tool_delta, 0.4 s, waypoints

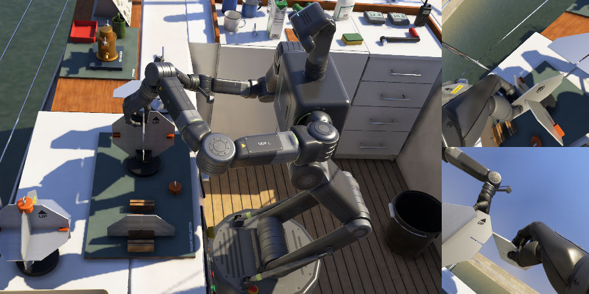R -98 1150 1478, -82 19 -53, -11 -98 -18, 0, tips 17 35 125, 21 46 116, 5 46 113, -11 44 113, -22 45 101. L -136 1108 1249, 22 97 5, 98 -22 -2, 0, tips 15 -33 125, 21 -44 116, 5 -44 110, -11 -44 113, -22 -45 101. Base. Camera 1359, 8 69 72, 99 -11 0

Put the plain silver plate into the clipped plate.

R500500500500500500500t503538481i498487490m500488489r500500501l500500500 L498495525500500500500t502470487i499509494m500511490r500500500l500500500 B500500500
